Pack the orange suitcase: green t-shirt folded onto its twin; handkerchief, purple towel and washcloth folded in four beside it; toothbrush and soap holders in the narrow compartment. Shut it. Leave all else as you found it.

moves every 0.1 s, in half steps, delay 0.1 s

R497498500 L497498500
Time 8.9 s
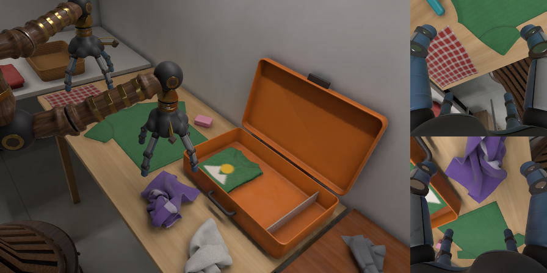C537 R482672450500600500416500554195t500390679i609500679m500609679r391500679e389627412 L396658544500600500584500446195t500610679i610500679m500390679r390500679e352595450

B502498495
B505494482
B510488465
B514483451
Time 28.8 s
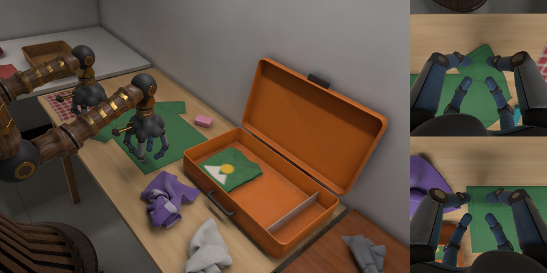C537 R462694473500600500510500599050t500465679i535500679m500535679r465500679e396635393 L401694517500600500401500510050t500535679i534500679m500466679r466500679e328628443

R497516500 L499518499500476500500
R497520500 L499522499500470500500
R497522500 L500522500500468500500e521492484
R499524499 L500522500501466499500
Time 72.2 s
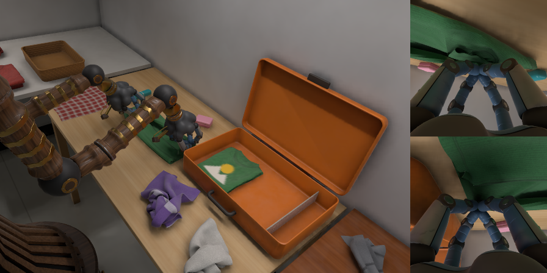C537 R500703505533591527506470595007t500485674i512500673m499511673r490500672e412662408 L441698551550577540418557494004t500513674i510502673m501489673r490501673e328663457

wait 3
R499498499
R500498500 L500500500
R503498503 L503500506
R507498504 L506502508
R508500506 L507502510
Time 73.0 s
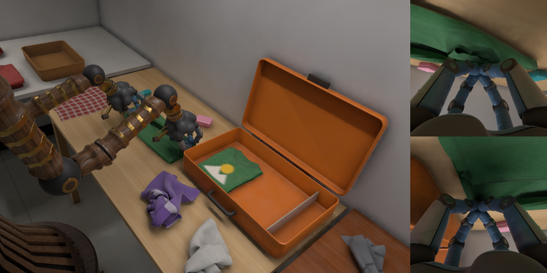C537 R501703505533591527506470595007t500485674i512500673m499511673r490500672e412662408 L442699552550577540418557494004t500513674i510502673m501489673r490501673e328664458

R507498504 L506500508
hold
hold
hold
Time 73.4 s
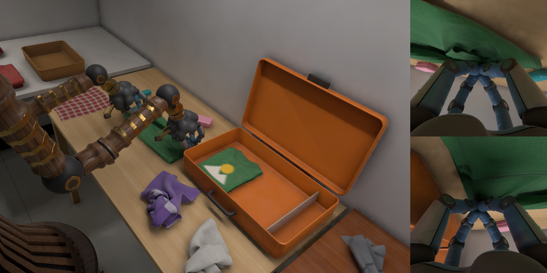C537 R502703506533591527506470595007t500485674i512500673m499511673r490500672e414661409 L443699554550577540418556494004t500513674i510502673m501489673r490501673e327664462

hold
Rt500512493i482500488m501483489r515500490 Lt500488493i483498489m499519488r518499488
Rt500504498i493500495m501494496r504500497 Lt500497497i494498495m499507495r506499495
Rt500492503i509500503m501510503r489500504 Lt500510503i511498504m499490503r489499503
Rt500486505i517500506m501518506r481499507 Lt500517504i519498506m498482505r481499505
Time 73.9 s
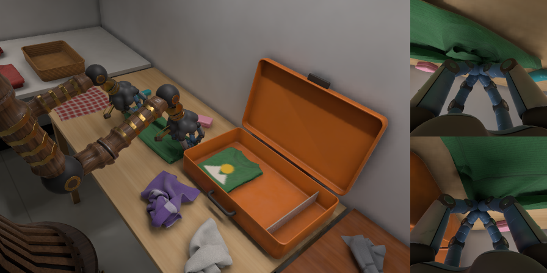C537 R502703506533591527506470595008t500484675i513500673m499512673r489500672e413662409 L443699554550577540418557494006t500513674i511502673m502488673r489501673e327664462

Rt500485504i519501506m501519506r480499507 Lt500517505i521498507m498481506r480499506
Rt500492502i512501504m500512504r488500504 Lt500509503i512500504m499488504r488500504
Ri504500501m500504501r496500501 Lt500502501m500496501
hold
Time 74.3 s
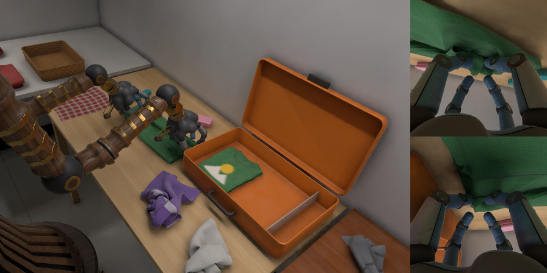C537 R502703506533591527506470595041t500470679i530500679m500530679r470500679e413662409 L443699554550577540418557494040t500530679i530500679m500470679r470500679e327664462

hold
hold
Lr501500500
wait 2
R494490497t500496500i505500500m500505500r496500500 L489484492t500504500i504500500m500496501r496500500
R489480494r495500500 L480468486t500505500i505500500m500495501r495500500
R482470487t500496500r496500500 L477458489499502504500m500496500
R479464484 L477456497496506510500
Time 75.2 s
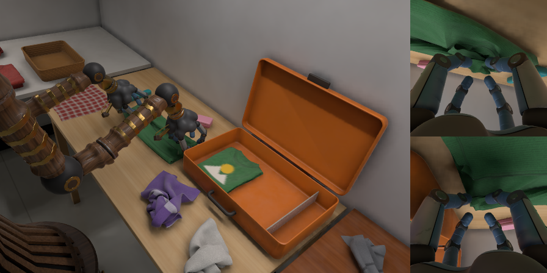C537 R501701505533591527506470595047t500467679i533500679m500533679r467500679e413662409 L441696552550577540418557494046t500533679i533500679m500468679r468500679e327664458

R477466486497500503500 L482458507492508514500e504512572
R477468489496500504500 L484464513490510518500e500514607
R477470489496500504500 L484468516492510520500
R479472487494500506500 L486472511492510517500
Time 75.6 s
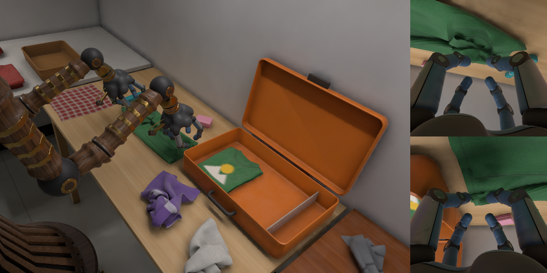C537 R496694502532591526507471595050t500465679i535500679m500535679r466500679e412662408 L437687553544583534412548497050t500535679i535500679m500466679r466500679e328666471

R480472489494500506500 L483478509490510516500e470490651
R480474489496500504500 L482480510490510516500e475482644
R477472486494500506500 L480478514490510518500e485472643
R470466482494500508500 L479474518489514523500
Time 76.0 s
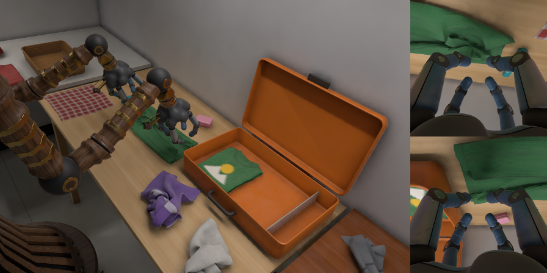C537 R492688500529593523507474596050t500465679i535500679m500535679r465500679e412662408 L434682555535590526407537500050t500535679i535500679m500466679r466500679e322665500

R467460482494500508500 L477474525486516525500
R467464482494500508500 L479480524486514525500
R472470483493500507500 L482486521489512520500
R477478486494500506500 L486490517492508514500
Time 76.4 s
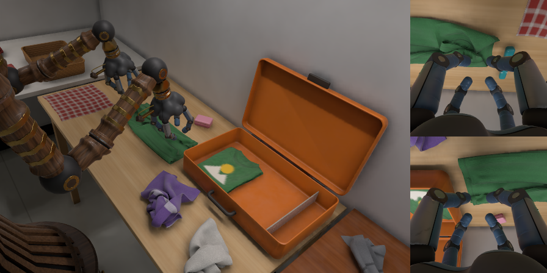C537 R485680496523595519509479597050t500465679i535500679m500535679r465500679e412662409 L429678560521597516402520508050t500535679i535500679m500466679r466500679e324657526

R484486490 L490494510496506510500
hold
R500498497499500501500 L499498499499500501500
R500498497
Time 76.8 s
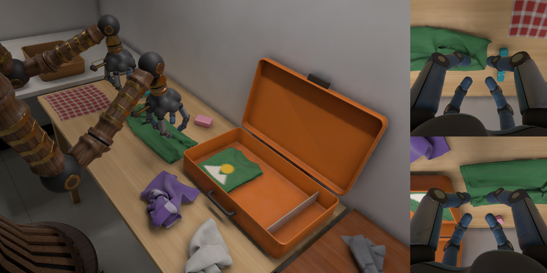C537 R481677494521596517509481598050t500465679i535500679m500535679r465500679e412662410 L427676562514598511402513512050t500535679i535500679m500466679r466500679e326653533

hold
R499496499 L499496499
R499484499e503484503 L499482499e501482507
R499466499e503466503 L499466499e501464507
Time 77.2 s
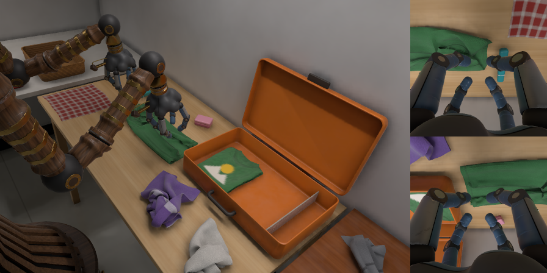C537 R481677494521597516509482598050t500465679i535500679m500535679r465500679e413661410 L427676562514598511401512511050t500535679i535500679m500466679r466500679e326653533

R500452497e504456504 L499454499e503454506
R500448497e506456506 L499448496e504454507
R499454499e504458504 L500452497e506456506
R499460499e503460503 L499458499e504458504
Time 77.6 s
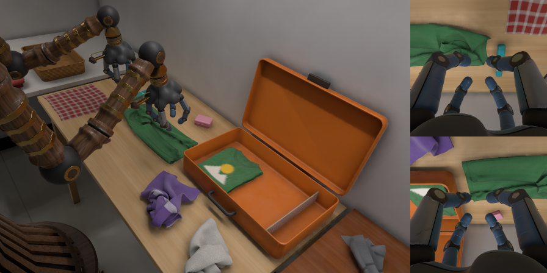C537 R481667494521596516509482598050t500465679i535500679m500535679r465500679e413653411 L426667562514598511401512511050t500535679i535500679m500466679r466500679e326644534

R500464497e501460501 L499464499e501460501
R500472497e497462497 L500474497e500462497
L500488497e500480497
hold
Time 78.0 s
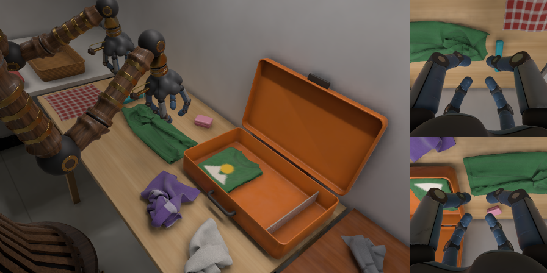C537 R481660494521597516509482598050t500465679i535500679m500535679r465500679e413644410 L427659562514598511401512511050t500535679i535500679m500466679r466500679e326636533

hold
hold
hold
R503504500499498501500t500496500i504500500m500504500r496500500 L486498503
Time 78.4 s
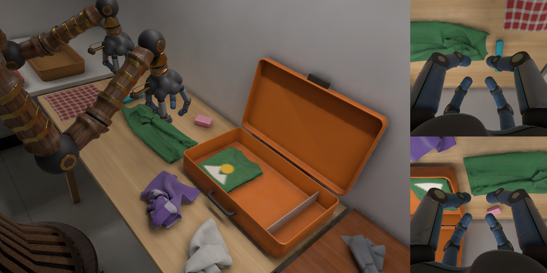C537 R481660494521597516509482598050t500465679i535500679m500535679r465500679e413644410 L427659562514598511401512511050t500535679i535500679m500466679r466500679e326636533

R506512503497496503500t500495500i505500500m500505500r495500500 L472500509499500501500
R508518506496496504500 L460502514497500503500
R511524508494496506500 L452502520499500504500
R514530511493494507500 L441502526497500506500
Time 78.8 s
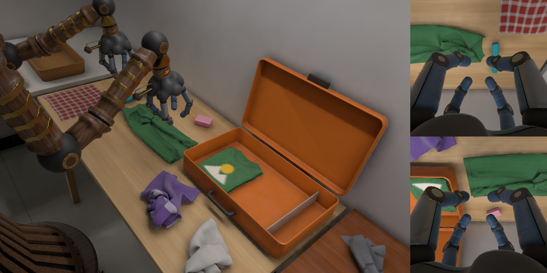C537 R483663495518597514508484598059t500461679i539500679m500539679r461500679e414643412 L421659564513599510401512511050t500535679i535500679m500466679r466500679e323637531

R517536511494492508500 L431504530497500506500e458498506
R516540510494492508500 L425504533496500504500e442488521
R514542511492492508500 L421504534494500506500e439484527
R513542510492492508500 L419504535496500507500e441482526
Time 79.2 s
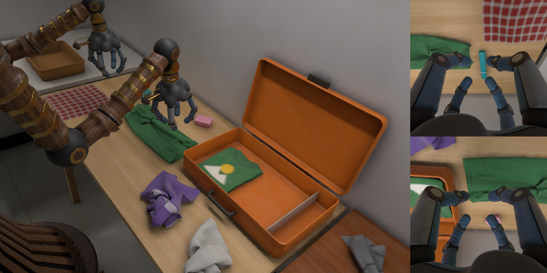C537 R486671498511599510503490599060t500460679i540500679m500540679r461500679e419641415 L407661571510599508401509511050t500535679i535500679m500466679r466500679e313637531

R513542507493492507500 L421504534496500507500e442482521
R511544503494494506500 L421502534496500507500e442480521
R508544503496496504500 L422504533494500506500e432468534
R508542503499498504500 L424504531494500506500e422454544
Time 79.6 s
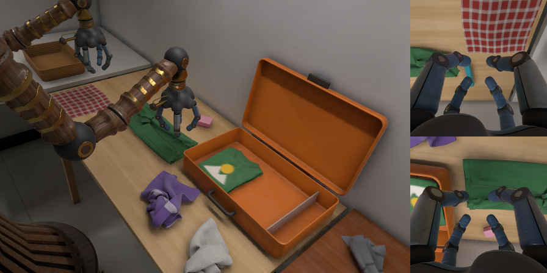C537 R489681500504600503498497600060t500460679i540500679m500540679r461500679e423639419 L389662580506600505401505511050t500535679i535500679m500466679r466500679e299634535

R506542503499498504500 L425502533496500507500e422446547
R504538501497498503500 L435502528496500504500e429444545
R504530499499498501500 L448502521496500504500e436442544
R504522499500498500500 L459500516e451446538
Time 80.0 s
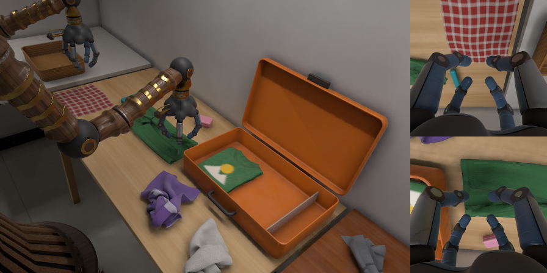C537 R490691501501600501496499600060t500460679i540500679m500540679r461500679e424638420 L373663587502600502401502511050t500535679i535500679m500466679r466500679e281623543

R501516499499498501500 L470498510497500503500e465456530
R500508497 L484498504e482476518
hold
hold
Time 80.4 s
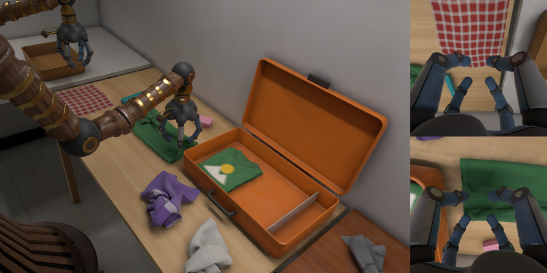C537 R490695501500600500494500600060t500460679i540500679m500540679r461500679e425637421 L366664590500600500401500511050t500535679i535500679m500466679r466500679e272614549

L500496497
hold
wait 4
R499504499t500495500i505500500m500505500r495500500
R500512500
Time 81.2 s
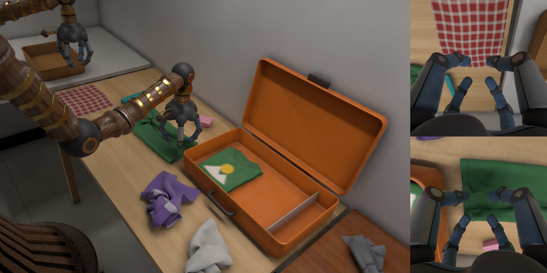C537 R490695501500600500494500600060t500460679i540500679m500540679r461500679e425638421 L366664590500600500401500511050t500535679i535500679m500466679r466500679e272614549

R500518500
R500520500r498500500
R500524500
R500524500
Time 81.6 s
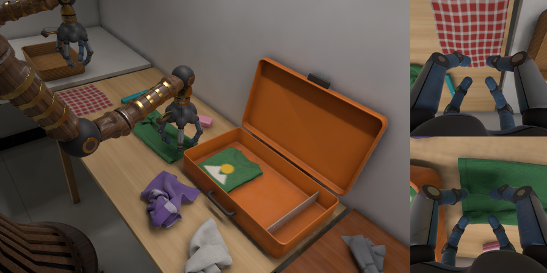C537 R491699502500600500494500600070t500455679i544500679m500544679r456500679e425638421 L366664590500600500401500511050t500535679i535500679m500466679r466500679e272614549

R500518500
R500512500
hold
R499500499
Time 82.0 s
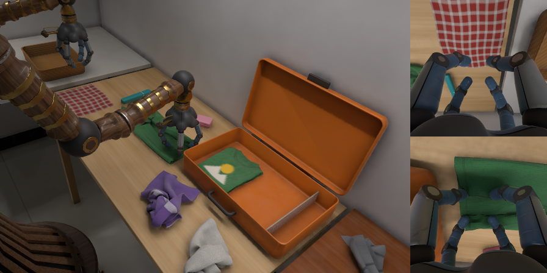C537 R491704502500600500494500600070t500455679i545500679m500545679r456500679e425637421 L366664590500600500401500511050t500535679i535500679m500466679r466500679e272614549

hold
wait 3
R501498496
hold
hold
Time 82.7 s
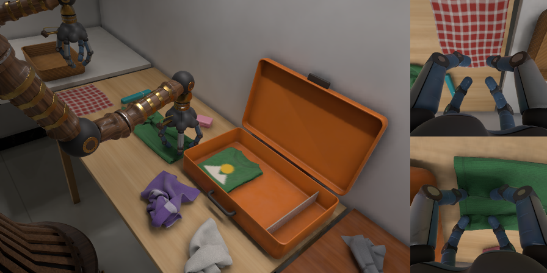C537 R491704502500600500494500600070t500455679i545500679m500545679r456500679e425637421 L366664590500600500401500511050t500535679i535500679m500466679r466500679e272614549

R500500497
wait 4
R499502499
R499506499
R500506497
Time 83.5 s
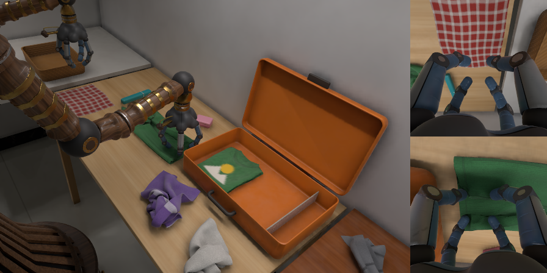C537 R491705502500600500494500600070t500455679i545500679m500545679r456500679e425637421 L366664590500600500401500511050t500535679i535500679m500466679r466500679e272614549

R500504497
R500504497
R500504497
hold
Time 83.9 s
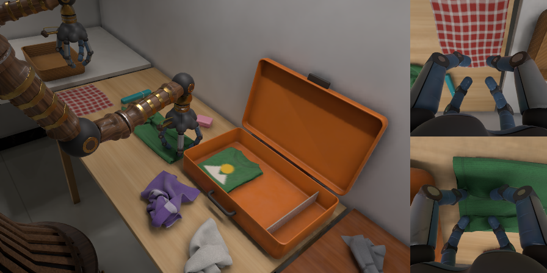C537 R491706502500600500494500600070t500455679i544500679m500545679r456500679e425637421 L366664590500600500401500511050t500535679i535500679m500466679r466500679e272614549

R500504497
Rr499500500
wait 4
R500504497i499500500m500499500
Rt500508497i488500496m500489496r511500496
Rt500515494i477500491m500478491r521500492
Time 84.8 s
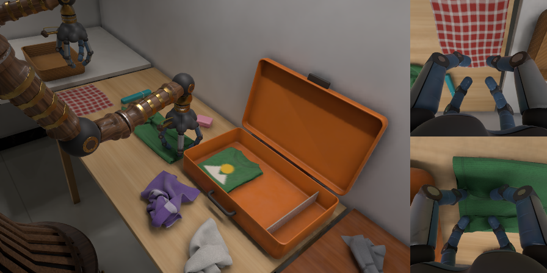C537 R491706502500600500494500600069t500456679i544500679m500544679r456500678e425637421 L366664590500600500401500511050t500535679i535500679m500466679r466500679e272614549

Rt500520492i472500488m500472488r528500488
R499502499t500517493i476500489m500476489r524500489
Rt500512496m500485494r515500494
R499500496t500504500i496500500m500496500r504500500
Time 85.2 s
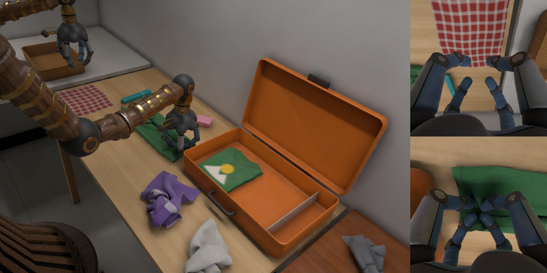C537 R491707502500600500494500600018t500477670i515500667m500515667r485500666e425637421 L366664590500600500401500511050t500535679i535500679m500466679r466500679e272614549

R499502496t500498504i505500506m500505506r495500506
R500502497t500494505i509500507m500509507r491500507
R501502499t500494505i509500507m500509507r490500507
R500504497i508500505m500508505r492500505
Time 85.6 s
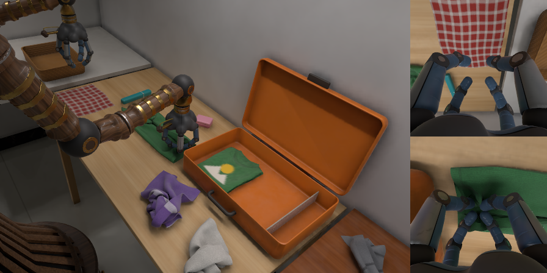C537 R491707502500600500494500600023t500477673i518500672m500519672r481500672e425638421 L366664590500600500401500511050t500535679i535500679m500466679r466500679e272614549

Rt500495503i507500504m500507504r493500504
Rr495500503
Rt500494503i506500503m500505502r495500502 L501498496
Ri506500503m500504502r495500502
Rt500493504i508500504m500506503r494500503
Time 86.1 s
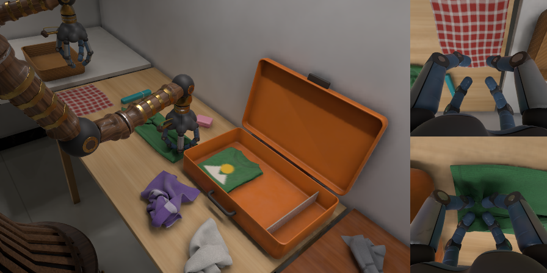C537 R491707502500600500494500600030t500475675i523500675m500525676r475500676e425637421 L366664590500600500401500511050t500535679i535500679m500466679r466500679e272614549

R499508496t500492504i510500504m500508503r492500503
R499508496t500491504i511500504r492500503
R499506496t500491504i511501504m500508503r492500503
Rt500490503i512501504m500508502r492500502
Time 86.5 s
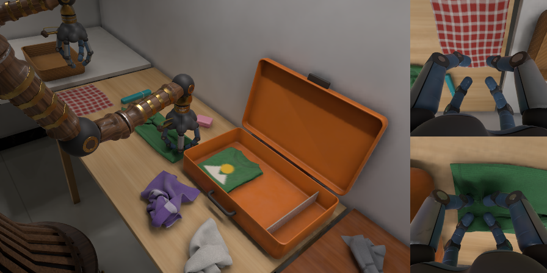C537 R491707502500600500494500600038t500472677i527500676m500529677r470500677e425637421 L366664590500600500401500511050t500535679i535500679m500466679r466500679e272614549

Rt500497502i503500502m500500501r499500501
R497508494t500503499i495500498m500493497r507500497
R497506494t500509497i487500495m500485494r515500494
Rt500512494i482500491m500480490r519500490
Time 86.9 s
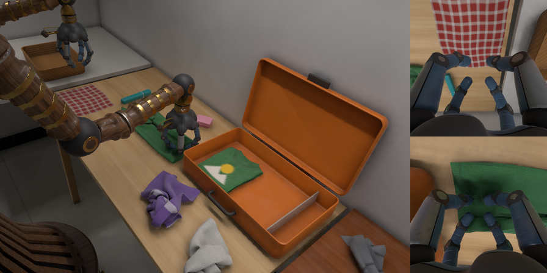C537 R491707502500600500494500600036t500472677i527500676m500528677r472500677e425637421 L366664590500600500401500511050t500535679i535500679m500466679r466500679e272614549

Rt500515492i478500488m500477487r522500488
R497502497t500513493i482500490m500482489r518500490
R499502499t500508497i489500495m500490495r510500496
R500502497t500506498i493500497m500493497r506500498
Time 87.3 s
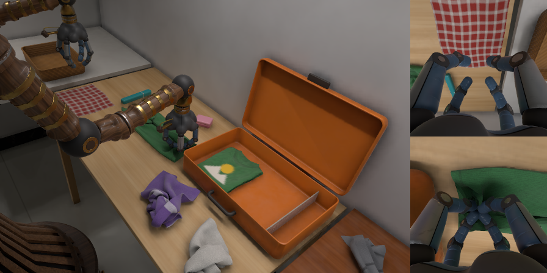C537 R491708502500600500494500600007t500483671i511500668m500510668r491500668e425638421 L366664590500600500401500511050t500535679i535500679m500466679r466500679e272614549

R500502497t500505499i494500498m500495498r504500499
Rt500503500i497500500m500497500r501500501
R500504497t500500501i501499502m500501502r497500503
Rt500498502i504499503m499503503r495500504
Rt500502500i497499499m500497499r501500500
hold
Rt500508496i488499493m500487493r512501493
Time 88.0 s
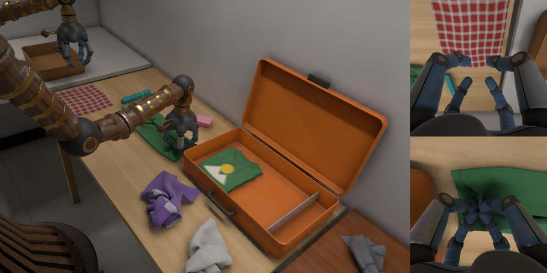C537 R491708502500600500494500600009t500484674i513501672m500513673r487499672e425637421 L366664590500600500401500511050t500535679i535500679m500466679r466500679e272614549

Rt500512493i483499489m500483489r517501489
Rt500512493i483499489m500483489
Rt500512493i483499489r515500490
hold
Ri482499489r516500490
R499504499
Rt500512493
Ri482499488m500483488r516500489
Rt500513493
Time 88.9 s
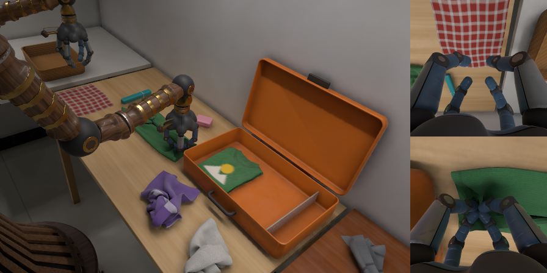C537 R491707502500600500494500600005t500486674i511502672m500510672r490500671e425637421 L366664590500600500401500511050t500535679i535500679m500466679r466500679e272614549

hold
Rm500482488
Ri481498488r517500489
hold
Rt500513492i481498487
Rr517500488
Rm500481487
R497498497
R497488497
R496474499
R493458501501502499500t500514492i480498487
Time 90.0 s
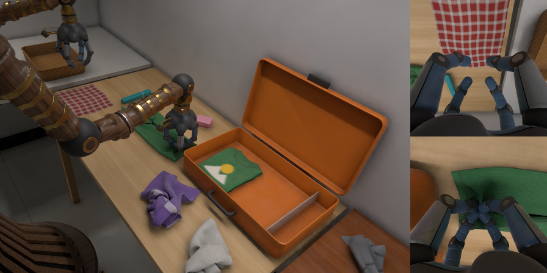C537 R491706502500600500494500600004t500486674i511502673m500510672r491500672e425638421 L366664590500600500401500511050t500535679i535500679m500466679r466500679e272614549

R487450504
R486450509500504500500
R484452513500506503500t500514491r518500488
R482454518501506501500i479498486
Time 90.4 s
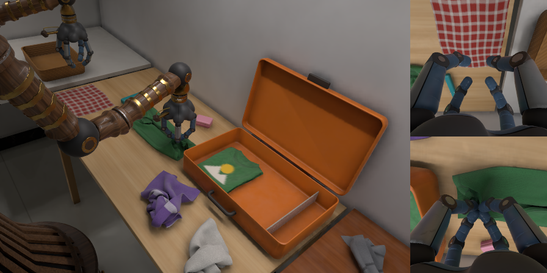C537 R488695504501600500497500600004t500486675i511502673m500510672r491500672e424638421 L366664590500600500401500511050t500535679i535500679m500466679r466500679e272614549

R482462518500504500500
R483472514500504500500
R489482508m500480487
hold
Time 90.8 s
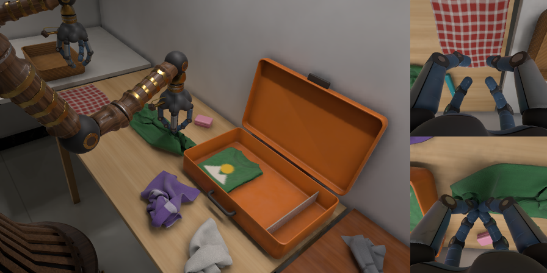C537 R484688508501600501501499600004t500486675i511502673m500510673r491500672e424637424 L366664590500600500401500511050t500535679i535500679m500466679r466500679e272614549

hold
Rt500515491
hold
hold
Rm500480486r519500487
hold
hold
Ri478498485
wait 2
R503504492
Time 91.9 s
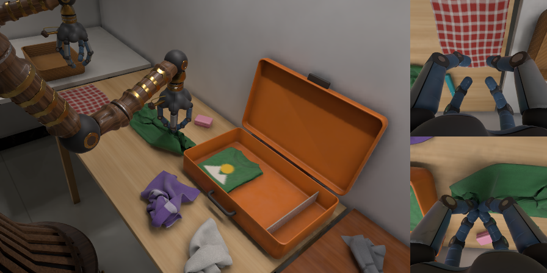C537 R484687508500600501501499600004t500486675i511502674m500510673r491500672e424637424 L366664590500600500401500511050t500535679i535500679m500466679r466500679e272614549

R508510486500498500500
R511518480
R513524476500498500500
R514528475500498500500
